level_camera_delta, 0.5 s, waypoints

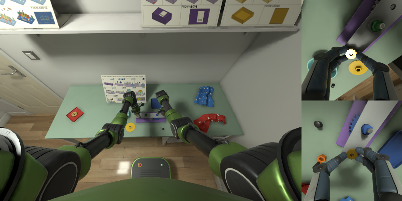R 123 920 437, 1 100 1, -58 0 82, 18, tips 0 -19 145, 12 17 146, -12 15 146. L -126 921 430, -1 100 2, 58 2 -82, 18, tips 0 18 145, 12 -18 146, -12 -16 146. Base. Head 0 57. Camera 1795, 0 84 54, 100 0 0

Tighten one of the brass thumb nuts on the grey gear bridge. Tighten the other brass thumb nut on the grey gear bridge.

R499500500499648501485t500512496i500493497m500491497 L499500502498648500485t500487495i500510497m500507497 B500500500
